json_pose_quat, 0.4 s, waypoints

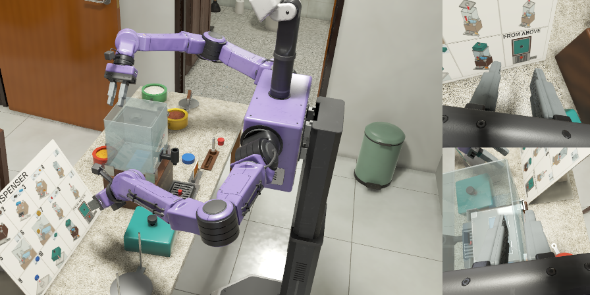R 576 47 351, -3 67 -74, 100 1 -3, 24. L 532 315 157, 64 -30 -71, -42 -91 0, 40. Base. Camera -56 1389 1206, 16 -80 -57, -97 -23 5
{"right": {"position": [0.576, 0.047, 0.351], "rotation": [0.265, -0.658, -0.661, -0.245], "gripper": 0.024}, "left": {"position": [0.532, 0.315, 0.157], "rotation": [0.085, 0.902, -0.199, 0.374], "gripper": 0.040}, "base": [0.000, 0.000, 0.000]}

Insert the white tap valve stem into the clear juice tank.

{"right": {"position": [0.550, -0.029, 0.373], "rotation": [0.267, -0.649, -0.670, -0.242]}}
